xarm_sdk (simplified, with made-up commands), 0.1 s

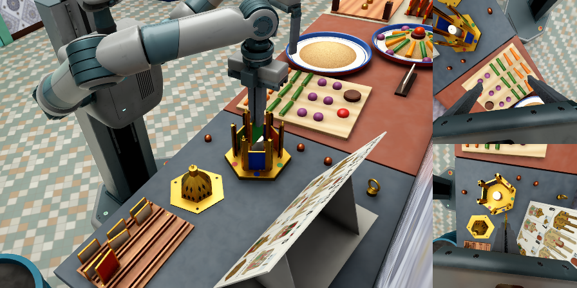R 652 -6 227, -1 0 -100, 99 10 -1, 3. L 482 340 241, 0 0 -100, -94 34 0, 128. Base. Camera 1076 -572 794, -53 52 -67, 75 66 -8
right.set_servo_cartesian([651.9, -5.6, 227.4, -179.5, -0.1, 96.0])
right.set_gripper_position(19)
left.set_servo_cartesian([481.7, 340.1, 241.3, 179.7, 0.1, -109.9])
left.set_gripper_position(850)
base.move(0.0, 0.0, 0.0)

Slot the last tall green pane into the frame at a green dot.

right.set_servo_cartesian([654.6, 61.4, 228.5, -179.9, -0.2, 95.0])
right.set_gripper_position(0)
left.set_servo_cartesian([481.5, 340.0, 241.4, 179.7, 0.1, -109.9])
base.move(-0.1, 0.1, 0.0)
